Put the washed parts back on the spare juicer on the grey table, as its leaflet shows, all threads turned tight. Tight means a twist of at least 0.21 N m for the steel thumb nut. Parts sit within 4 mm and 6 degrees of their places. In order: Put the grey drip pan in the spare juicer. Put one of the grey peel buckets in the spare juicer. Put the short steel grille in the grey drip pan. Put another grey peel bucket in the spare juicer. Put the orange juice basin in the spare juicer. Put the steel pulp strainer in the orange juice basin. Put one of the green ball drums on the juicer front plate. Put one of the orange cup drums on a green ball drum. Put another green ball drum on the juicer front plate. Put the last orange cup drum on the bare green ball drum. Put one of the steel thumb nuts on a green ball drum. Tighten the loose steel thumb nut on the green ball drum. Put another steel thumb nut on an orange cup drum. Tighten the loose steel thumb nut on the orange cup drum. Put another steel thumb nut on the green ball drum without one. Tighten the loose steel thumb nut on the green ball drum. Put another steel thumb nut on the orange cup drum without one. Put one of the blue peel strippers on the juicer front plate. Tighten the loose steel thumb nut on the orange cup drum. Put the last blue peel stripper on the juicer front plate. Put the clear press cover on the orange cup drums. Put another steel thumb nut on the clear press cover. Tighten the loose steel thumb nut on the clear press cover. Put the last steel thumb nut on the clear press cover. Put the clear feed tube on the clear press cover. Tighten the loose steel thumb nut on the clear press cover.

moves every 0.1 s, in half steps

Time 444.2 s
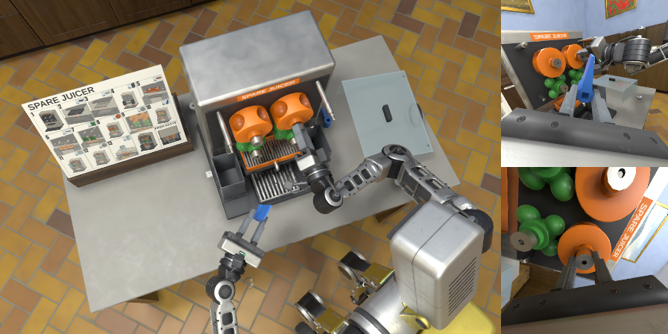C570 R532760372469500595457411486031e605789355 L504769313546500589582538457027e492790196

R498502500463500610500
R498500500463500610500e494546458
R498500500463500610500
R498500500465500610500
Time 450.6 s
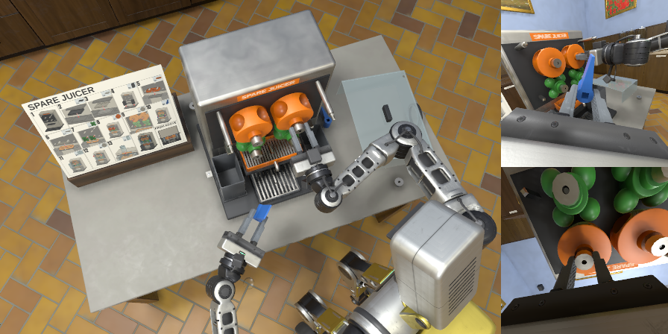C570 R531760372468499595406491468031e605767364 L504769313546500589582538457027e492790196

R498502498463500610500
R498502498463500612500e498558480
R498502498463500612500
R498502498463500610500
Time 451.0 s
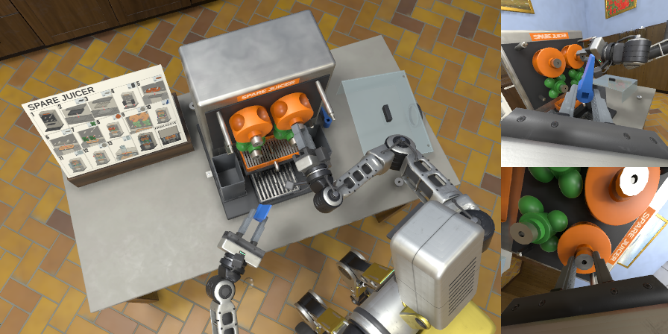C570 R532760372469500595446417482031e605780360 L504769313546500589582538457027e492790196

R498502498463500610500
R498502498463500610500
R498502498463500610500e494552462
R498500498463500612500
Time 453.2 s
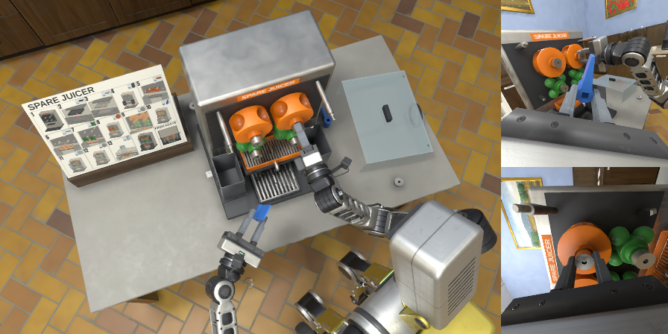C570 R531760372467500594520598507031e597814315 L504769313546500589582538457027e492790196

R502502500500500498511
hold
hold
hold
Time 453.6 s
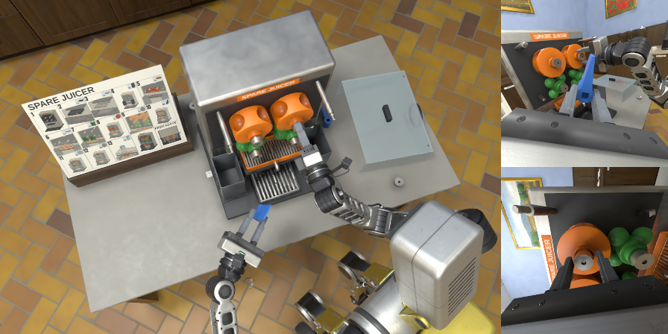C570 R531761372467500594521598507042e597814315 L504769313546500589582538457027e492790196

R500500500502500494500
R500500500512500464500
R500500500524500428500e508490540
R500500500532500406500
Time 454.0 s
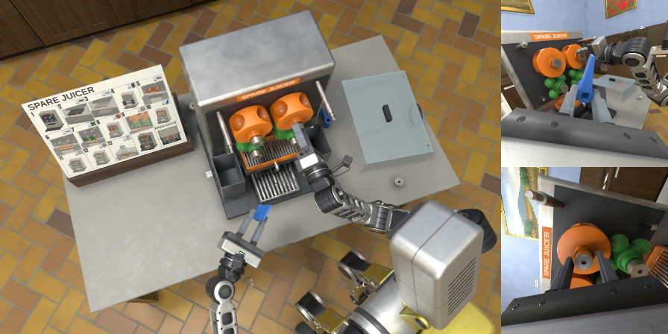C570 R531761372467501594547587516042e598813320 L504769313546500589582538457027e492790196

R500500502535500396500
R500500500537500392500e512478560
R500500500535500390500
R500500502535500390500
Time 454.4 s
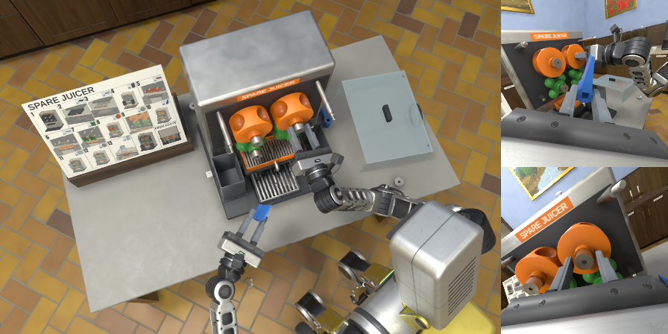C570 R531761372468501595593519531042e601809332 L504769313546500589582538457027e492790196

R500500500535500392500e512466556
R500500500535500392500
R500500500535500392500
R500500500535500392500e508458550
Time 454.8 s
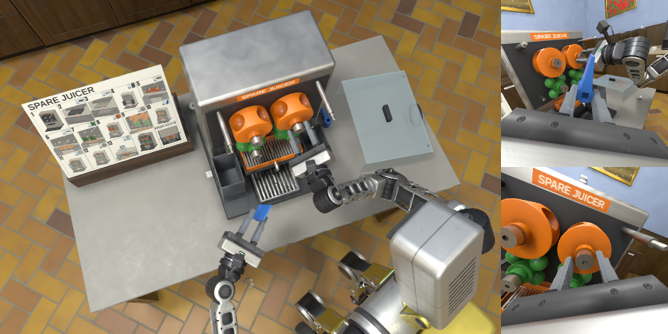C570 R531761372469501595574437525042e603801343 L504769313546500589582538457027e492790196

R500498500537500390500
R500498500537500390500
R500500500535500392500
R500500500535500392500e504444540
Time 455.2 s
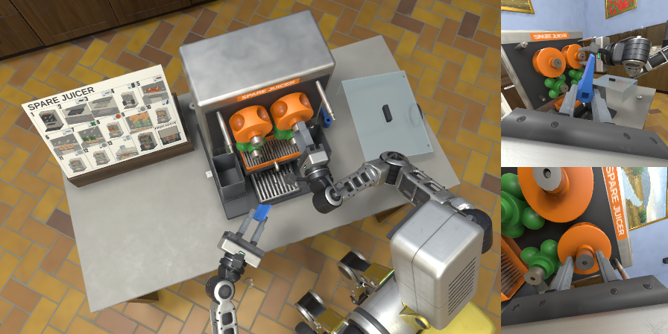C570 R531761372469500595501400500042e605791353 L504769313546500589582538457027e492790196

R500498500535500392500
R498498500535500392500
R498500500535500392500
R500500500537500392500
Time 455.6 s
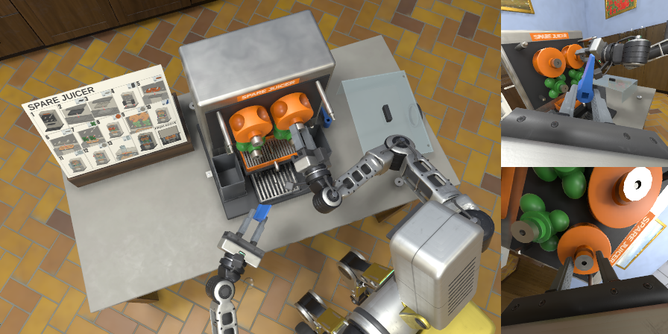C570 R531761372469499595428435476042e605778361 L504769313546500589582538457027e492790196

R500500500535498392500e504436524
R500500500535500390500
R498500500537500390500
R498500500535500392500
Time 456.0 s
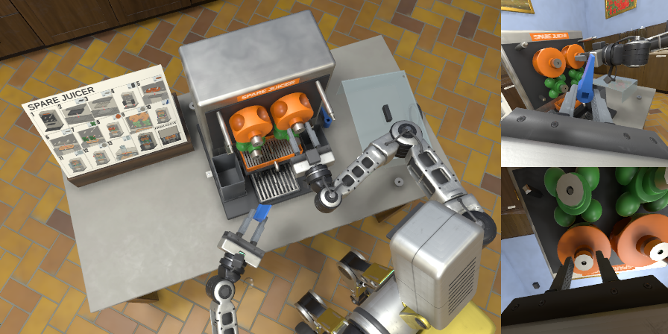C570 R531761372468499595407518469042e605764365 L504769313546500589582538457027e492790196

R500500500535500392500
R500500498535500392500
R498500500535500396500
R498500500530500410500
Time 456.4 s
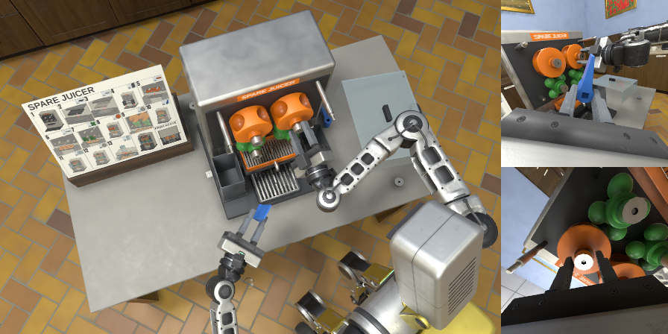C570 R531761372467499594452586484042e604751365 L504769313546500589582538457027e492790196

R500500500522500430460e492444492
R500500500512500462460
R500500498504500488460
hold
